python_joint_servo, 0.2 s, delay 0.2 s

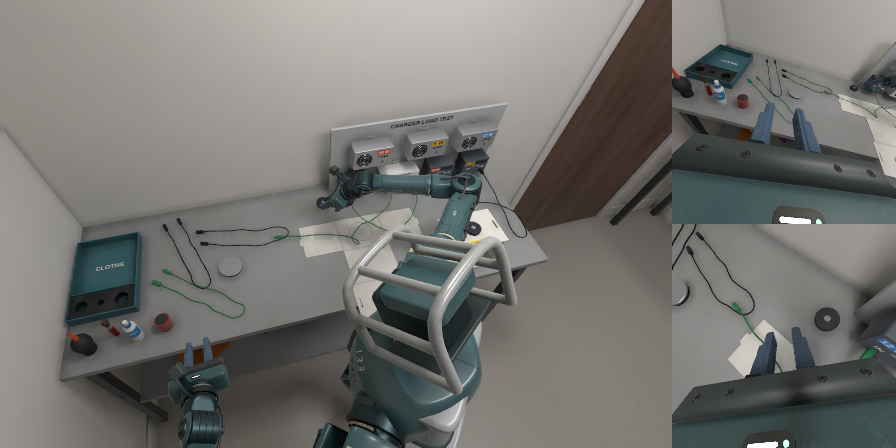R joints 98 97 -110 109 -106 41 17, 458 -489 127, 64 2 -77, 3 -100 0, 23. L joints 119 71 -122 129 -119 16 36, 476 148 273, 64 -66 -38, -72 -70 1, 27. Torso joints 378. Base. Camera 87 312 1139, 23 -57 -79, -91 -42 3
right.servo_j([1.718, 1.688, -1.917, 1.903, -1.844, 0.716, 0.289])
right.gripper.move(0.023)
left.servo_j([2.076, 1.245, -2.137, 2.255, -2.078, 0.271, 0.628])
left.gripper.move(0.027)
torso.move(0.378)
base.move(0.000, 0.000, 0.000)

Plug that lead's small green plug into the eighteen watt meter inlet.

right.servo_j([1.635, 1.440, -1.942, 1.744, -1.612, 0.580, -0.017])
left.servo_j([2.076, 1.245, -2.138, 2.254, -2.077, 0.270, 0.626])
